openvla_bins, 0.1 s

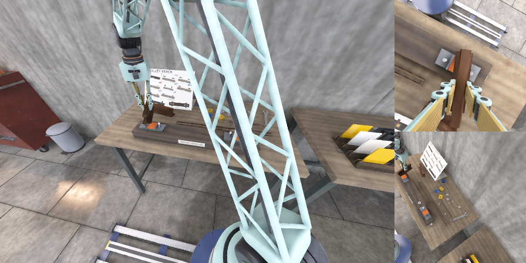R -299 -151 778, -1 74 68, -99 8 -11, 24. Base. Head -20 42. Camera 597, 0 -75 -66

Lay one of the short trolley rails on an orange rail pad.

132 137 125 128 141 140 1 128 128 128 128 128
